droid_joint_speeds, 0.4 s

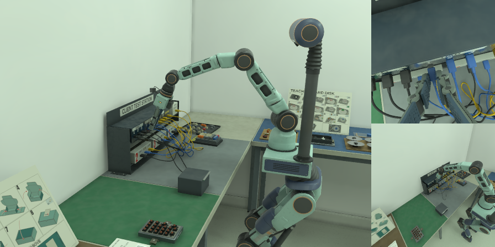R joints -25 31 -15 82 4 46 10, 670 139 1003, 39 0 -92, 2 -100 1, 15. Torso joints 294. Base. Camera -86 1823 1536, 31 -91 -27, -94 -33 2

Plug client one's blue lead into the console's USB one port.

[0.03, 0.07, 0.01, -0.11, 0.02, 0.04, -0.02, 1.00, 0.000, -0.001, 0.000, 0.000]
